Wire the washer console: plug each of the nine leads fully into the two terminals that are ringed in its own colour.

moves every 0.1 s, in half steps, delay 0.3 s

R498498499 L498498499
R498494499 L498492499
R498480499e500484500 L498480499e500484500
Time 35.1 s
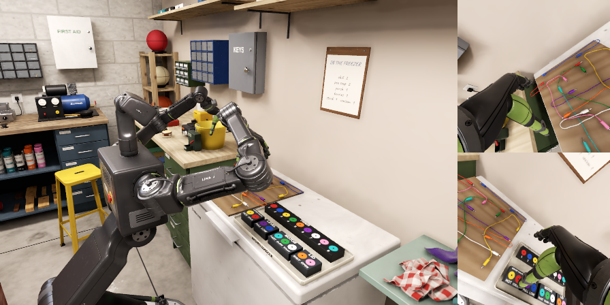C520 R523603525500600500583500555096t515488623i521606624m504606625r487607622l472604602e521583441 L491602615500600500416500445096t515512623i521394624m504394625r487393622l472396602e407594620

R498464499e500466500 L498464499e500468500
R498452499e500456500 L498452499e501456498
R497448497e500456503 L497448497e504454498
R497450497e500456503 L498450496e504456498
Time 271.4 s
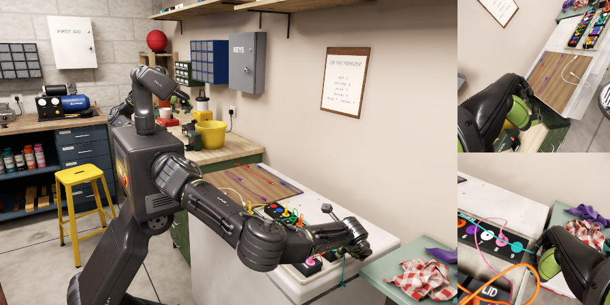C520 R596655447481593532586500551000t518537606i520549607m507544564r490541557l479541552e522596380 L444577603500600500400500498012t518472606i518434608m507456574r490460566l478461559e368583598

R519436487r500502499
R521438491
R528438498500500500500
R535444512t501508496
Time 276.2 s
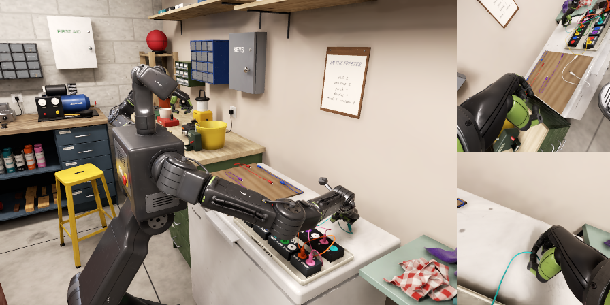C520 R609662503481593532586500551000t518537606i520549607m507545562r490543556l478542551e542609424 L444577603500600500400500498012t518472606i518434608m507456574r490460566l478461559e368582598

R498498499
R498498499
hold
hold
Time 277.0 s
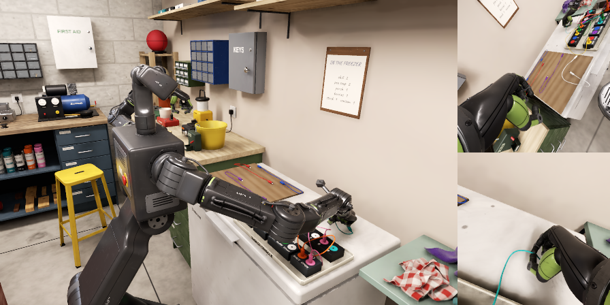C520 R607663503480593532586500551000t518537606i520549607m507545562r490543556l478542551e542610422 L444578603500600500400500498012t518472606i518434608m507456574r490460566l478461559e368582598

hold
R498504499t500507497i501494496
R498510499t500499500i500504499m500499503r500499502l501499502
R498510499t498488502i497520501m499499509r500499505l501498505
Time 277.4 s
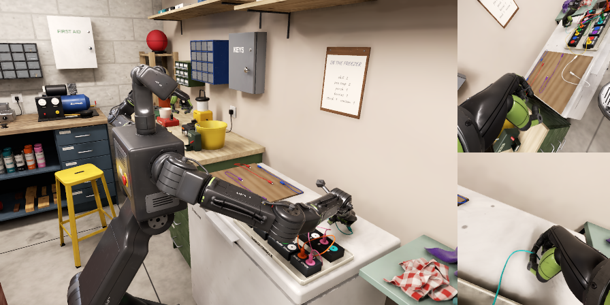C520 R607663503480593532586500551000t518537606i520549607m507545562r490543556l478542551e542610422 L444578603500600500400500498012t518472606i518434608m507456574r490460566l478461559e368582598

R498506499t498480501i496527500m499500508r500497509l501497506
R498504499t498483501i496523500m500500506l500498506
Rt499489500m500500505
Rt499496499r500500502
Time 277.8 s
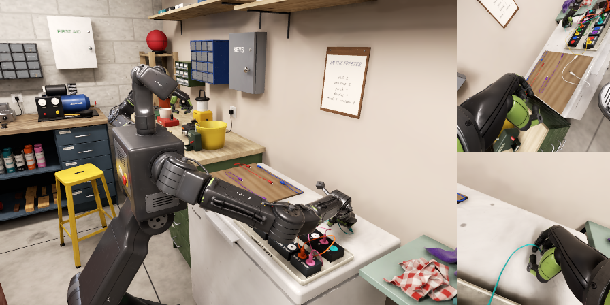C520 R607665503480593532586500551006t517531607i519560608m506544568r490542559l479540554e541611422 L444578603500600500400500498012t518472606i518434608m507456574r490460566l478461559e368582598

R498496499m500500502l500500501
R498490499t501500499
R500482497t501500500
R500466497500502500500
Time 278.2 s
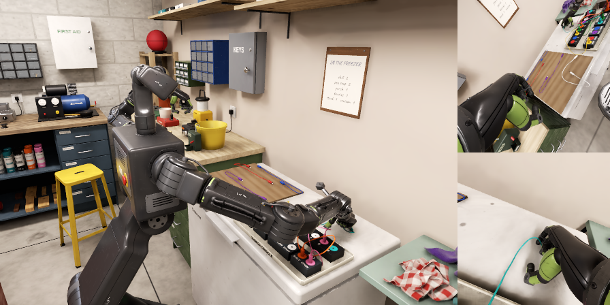C520 R607666503480593532586500551029t515517607i516578607m506544574r490540565l478539559e541611422 L444578603500600500400500498012t518472606i518434608m507456574r490460566l478461559e368582598

R501454496500508500500
R505460491501520498500
R507476485503530500500
R509484487504534501500e500482482
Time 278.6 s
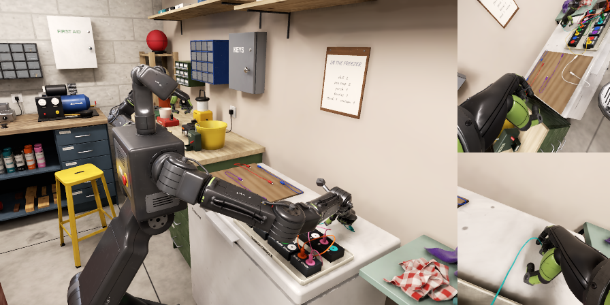C520 R607661503481593532586500550029t516517607i516578607m506544574r490540566l478539559e542610421 L444578603500600500400500498012t518472606i518434608m507456574r490460566l478461559e368582598

R509484487503534500500e500486487
R509484487502534501500e499492492
R509484487502536501500
R508484488503536500500
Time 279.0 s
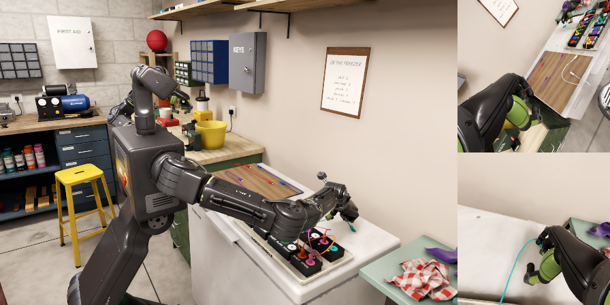C520 R609656501489592538595499530029t516517607i516578607m506544574r490540566l478539559e542606417 L444578603500600500400500498012t518472606i518434608m507456574r490460566l478461559e368582598

R508484488503536500500
R507486485503536500500
R508486488503534500500
R506488490503530500500
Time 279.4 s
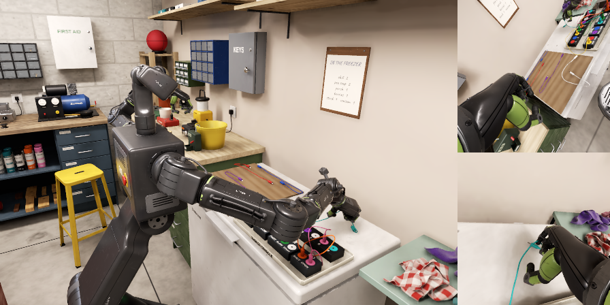C520 R612653498499591540600499504029t516517607i516578607m506544574r490540566l478539559e542605415 L444578603500600500400500498012t518472606i518434608m507456574r490460566l478461559e368583598

R504488493502524501500
R502492494502514501500
R503494497500508500500
R501498496
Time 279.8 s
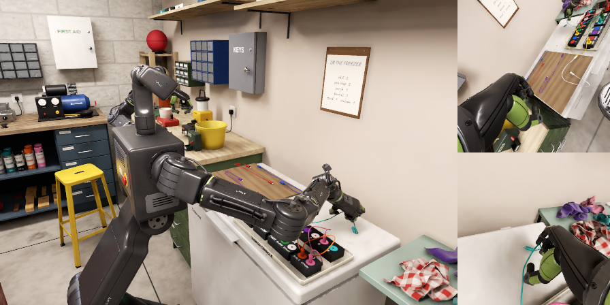C520 R614650496509591541598500480029t516517607i516578607m506544574r490540566l478539559e542605416 L444577603500600500400500498012t518472606i518434608m507456574r490460566l478461559e368582598

hold
hold
hold
hold
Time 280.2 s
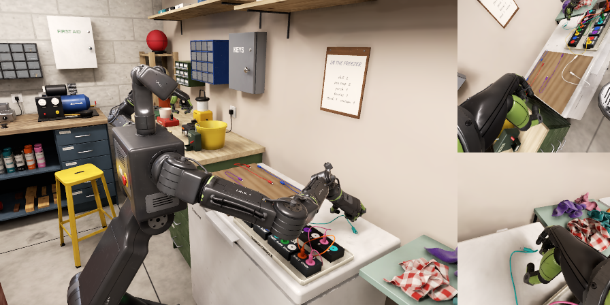C520 R615649496511591541597500474029t516517607i516578607m506544574r490540566l478539559e542605418 L444578603500600500400500498012t518472606i518434608m507456574r490460566l478461559e368582598

hold
hold
hold
R504500495t501512499i501488500
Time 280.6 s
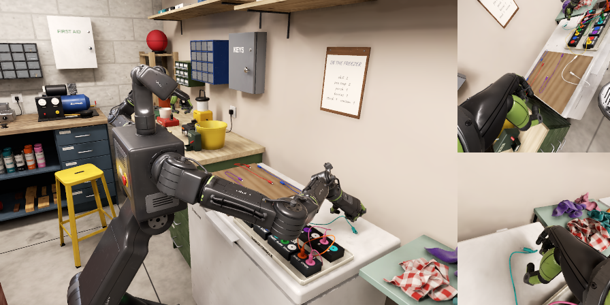C520 R615649496511591541597500474029t516517607i516578607m506544574r490540566l478539559e542605418 L444578603500600500400500498012t518472606i518434608m507456574r490460566l478461559e368582598

R508500494
R514502493t500505500i500499500
R521502491t500501499i500501499m500500499r500500499l501501499
R528502489t500502500i500497500m500499500r500500501l501500500
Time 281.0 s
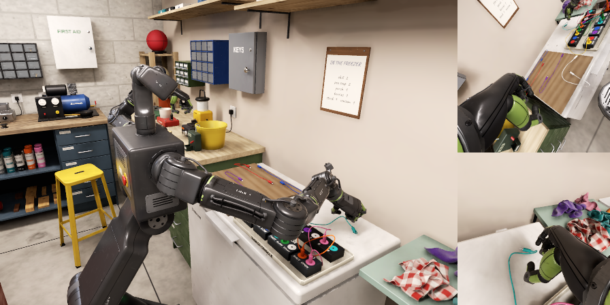C520 R616650495511591541597500474021t517522607i517572608m506544574r490540566l478539559e542605418 L444578603500600500400500498012t518472606i518434608m507456574r490460566l478461559e368582598

R533504486500502500500t500495500i501495500m500500499r500499500
R536506486t500499501m500500501r500500501l500500501
R533510486t500501500m500501500
R522520490501502498500t501506499i500497499m500500499r500501498l500501499e504498514
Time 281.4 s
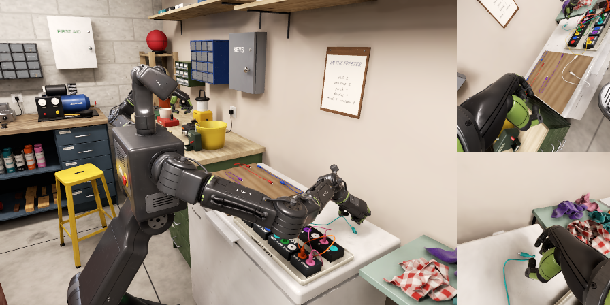C520 R621651493511591541597500474014t517527606i517568607m506543574r490540566l479539559e543605419 L444577603500600500400500498012t518472606i518434608m507456574r490460566l478461559e368582598

R508530494t501500499i500499500m499500500r500500499l501500500e501504508
R498534499t500502499i500497499m500500499r500500499l500500499e496516507
R493536499t500499501i500501501m500500501r500500501l500500501e496522507
R489532501t500502500i500498500m501500500l499500500e497514503
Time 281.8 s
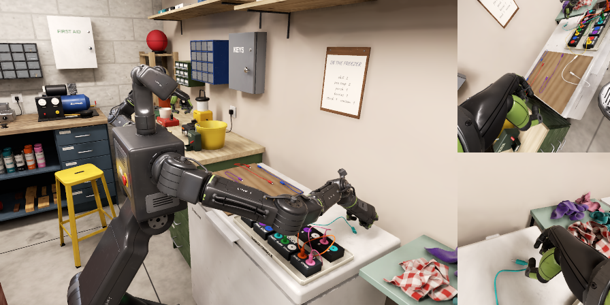C520 R627655491511591541596500473012t517528606i518565607m506544573r490541565l479539559e543605423 L444578603500600500400500498012t518472606i518434608m507456574r490460566l478461559e368582598

R489522501t500500501i500501501m500500501r500500501l500500501
R492512501
R496506499
R496502499
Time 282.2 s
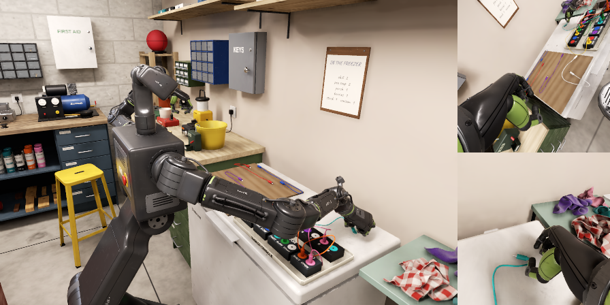C520 R625662492511591541596500473011t517528606i518564607m506544574r490541566l478539559e542609424 L444578603500600500400500498012t518472606i518434608m507456574r490460566l478461559e368582598

hold
hold
hold
hold
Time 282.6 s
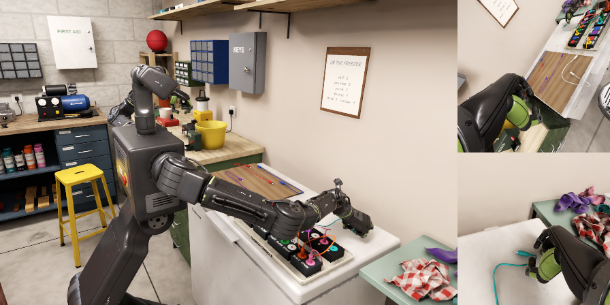C520 R625664492512590541596500473011t517528607i518565608m506544574r490540566l478539560e542609423 L444578603500600500400500498012t518472606i518434608m507456574r490460566l478461559e368582598

hold
hold
hold
hold
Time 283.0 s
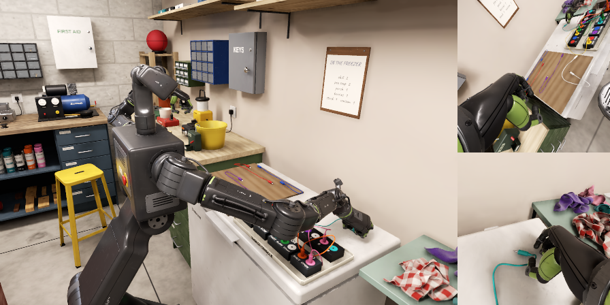C520 R625664492512591541596500473011t517528607i518565608m506544574r490540566l478539560e542609423 L444578603500600500400500498012t518472606i518434608m507456574r490460566l478461559e368582598

hold
hold
R503502505500496500500
R505508512500492500500
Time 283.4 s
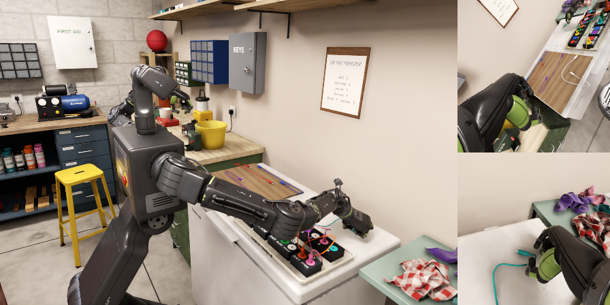C520 R625664492512591541596500473011t517528607i518565608m506544574r490540566l478539560e542609423 L444578603500600500400500498012t518472606i518434608m507456574r490460566l478461559e368582598

R505514515500490500500
R505516515500490500500
R505518510500492500500
R502516504
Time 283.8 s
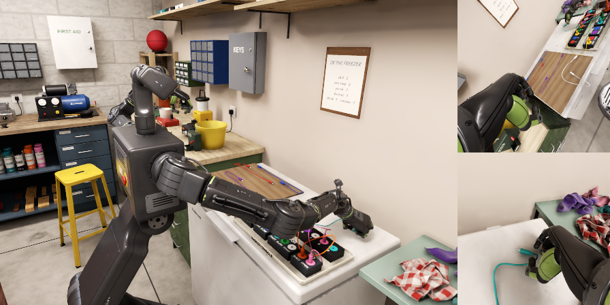C520 R625665494510591541597500476011t517528607i518565608m506544574r490540566l478539560e542610425 L444577603500600500400500498012t518472606i518434608m507456574r490460566l478461559e368582598

R500512500
R498508499
hold
R498504499
